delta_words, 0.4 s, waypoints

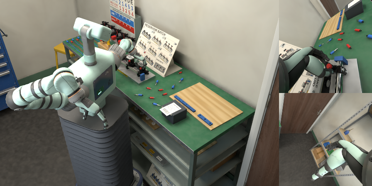R -206 779 854, 0 100 0, 88 0 -47, 81, tips 13 -10 103, 18 89 104, 3 90 105. L -41 1174 1857, 2 100 -6, -98 3 19, 25, tips 12 -20 105, 21 -57 105, 5 -57 105. Base. Camera 1284, -3 60 80, 100 4 0

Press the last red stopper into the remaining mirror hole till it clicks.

R right 0 L right 1 up 7 tipaway 2 tipleft 1 open 1t501499500i500499500m500500500 B500500500
